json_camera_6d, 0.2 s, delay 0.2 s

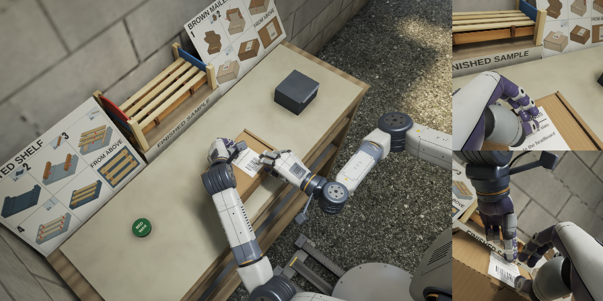R 115 45 1061, -55 -9 83, -53 -73 -43, 19, tips 15 30 124, 24 63 125, 6 64 125, -10 41 66, -22 39 59. L 32 -4 1115, 55 -1 83, 64 65 -42, 3, tips 15 -38 124, 23 -55 125, 7 -55 125, -10 -40 66, -21 -39 60. Camera 1077, -6 -51 -86
{"right": {"position": [0.115, 0.045, 1.061], "rotation": [-0.645, 0.679, -0.352, -0.530, -0.729, -0.433], "gripper": 0.019, "thumb": [0.015, 0.030, 0.124], "index": [0.024, 0.063, 0.125], "middle": [0.006, 0.064, 0.125], "ring": [-0.010, 0.041, 0.066], "little": [-0.022, 0.039, 0.059]}, "left": {"position": [0.032, -0.004, 1.115], "rotation": [0.536, -0.761, -0.365, 0.637, 0.649, -0.416], "gripper": 0.003, "thumb": [0.015, -0.038, 0.124], "index": [0.023, -0.055, 0.125], "middle": [0.007, -0.055, 0.125], "ring": [-0.010, -0.040, 0.066], "little": [-0.021, -0.039, 0.060]}}

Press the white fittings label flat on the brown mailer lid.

{"right": {"position": [0.128, 0.051, 1.054], "rotation": [-0.645, 0.679, -0.351, -0.532, -0.728, -0.432], "gripper": 0.019, "thumb": [0.015, 0.030, 0.124], "index": [0.024, 0.063, 0.125], "middle": [0.006, 0.064, 0.125], "ring": [-0.010, 0.041, 0.066], "little": [-0.021, 0.039, 0.059]}, "left": {"position": [0.032, -0.002, 1.119], "rotation": [0.535, -0.763, -0.362, 0.636, 0.646, -0.422], "gripper": 0.005, "thumb": [0.015, -0.038, 0.124], "index": [0.023, -0.055, 0.125], "middle": [0.007, -0.059, 0.128], "ring": [-0.011, -0.040, 0.066], "little": [-0.021, -0.039, 0.060]}}
